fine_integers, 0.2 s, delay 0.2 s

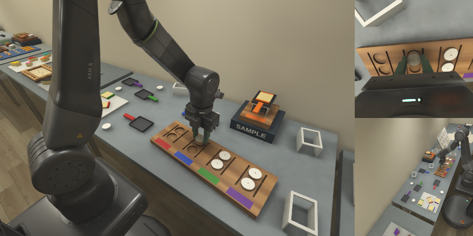R 427 -160 53, 0 0 -100, -11 -99 0, 37. Base. Camera 26 -385 512, 60 50 -62, 60 -80 -5
42691,-15959,5266,31363,-1745,-19,3678,0,0,0

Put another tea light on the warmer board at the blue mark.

42726,-15850,4895,31348,-1745,-20,3401,8,-1,0
